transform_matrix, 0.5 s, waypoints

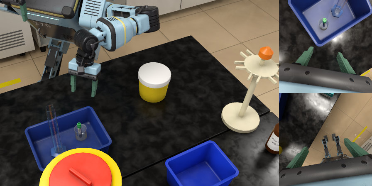R 431 25 348, 0 0 -100, 0 -100 0, 110. L 551 363 153, 26 -1 -97, -1 -100 0, 72. Camera 1399 789 1101, -68 -16 -71, -28 96 5
right matrix: 1.000 -0.001 0.001 0.431 -0.001 -1.000 0.000 0.025 0.001 0.000 -1.000 0.348; gripper: 0.110
left matrix: 0.965 -0.005 0.261 0.551 -0.004 -1.000 -0.006 0.363 0.261 0.004 -0.965 0.153; gripper: 0.072

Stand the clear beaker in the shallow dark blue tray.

done
